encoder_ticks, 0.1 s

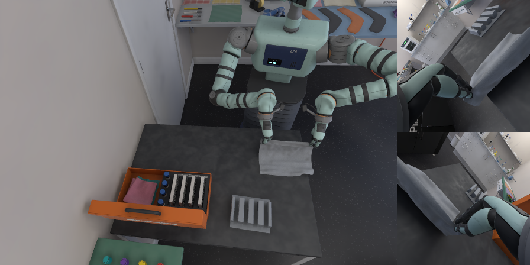R joints 53 19 -42 111 64 -122 90, 477 2 108, 0 0 -100, 96 27 0, 0, tips 12 31 105, 18 41 105, 2 41 105. L joints 100 72 -108 136 64 -80 131, 435 203 107, 0 0 -100, -99 -13 0, 0, tips 11 -33 106, 18 -43 106, 4 -43 107. Torso joints 243. Base. Camera 1118 -35 1010, -54 -25 -80, -32 94 -8
2654,2266,1572,3307,2775,663,3076,0,12,31,105,18,41,105,2,41,105,3187,2869,823,3591,2778,1143,3540,0,11,-33,106,18,-43,106,4,-43,107,243,0,0,2048

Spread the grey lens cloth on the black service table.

2635,2271,1561,3322,2760,669,3079,0,15,54,95,16,26,98,4,35,101,3169,2860,819,3603,2757,1129,3567,0,16,-61,95,16,-26,99,4,-33,102,243,0,0,2048
